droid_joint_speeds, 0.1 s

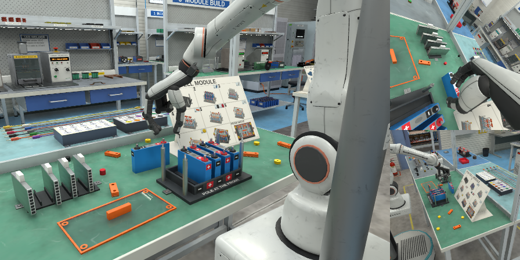R joints 1 -1 118 20 45 -77, 569 72 165, 3 -10 -99, 75 66 -4, 43, tips 21 34 176, 34 99 178, 9 99 178, -14 57 94, -30 56 84. Torso joints 496. Base. Camera -211 521 438, 77 -56 -30, -58 -81 1

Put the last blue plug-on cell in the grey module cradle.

[-0.24, 0.06, -0.08, -0.67, -0.42, 1.48, 0.68, 0.000, 0.000, 0.000, 0.000, 0.000, 0.000, 0.000, 0.000, 0.000, 0.000, 0.000, 0.000, 0.000, 0.000, 0.000, 0.000, 0.000, 0.000, 0.00]
